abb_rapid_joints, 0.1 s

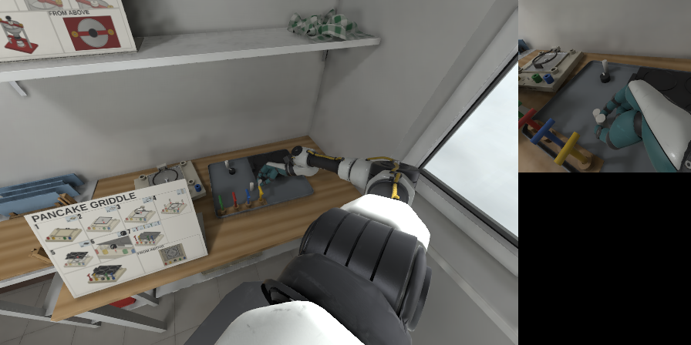R joints -18 68 81 132 -32 -15, 401 -482 928, 25 69 -67, 94 -34 0, 4, tips 15 33 124, 16 60 125, 6 44 66, -10 41 58, -21 40 53. Torso joints 452. Base. Head -49 46. Camera 43 -68 1556, 46 -52 -72, -75 -66 0
MoveAbsJ [-17.6,68.1,81.2,131.6,-31.6,-14.7], vmax, fine, tool0;
g_MoveTo 4.2;
Set_thumb [14.9,33.1,123.7];
Set_index [16.0,60.2,125.1];
Set_middle [6.4,44.2,66.3];
Set_ring [-9.9,40.9,58.2];
Set_little [-21.4,39.7,53.0];
Set_torso [451.8];
Set_base [0.0,0.0,0.0];
Set_head [-48.7,45.9];

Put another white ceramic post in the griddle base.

MoveAbsJ [-12.9,70.0,82.3,125.9,-36.3,-7.5], vmax, fine, tool0;
g_MoveTo 0.0;
Set_thumb [16.2,45.3,119.9];
Set_index [17.3,48.3,121.1];
Set_middle [6.4,44.2,63.3];
Set_ring [-9.9,41.2,56.6];
Set_little [-21.2,40.3,52.1];
Set_base [0.1,0.0,0.0];
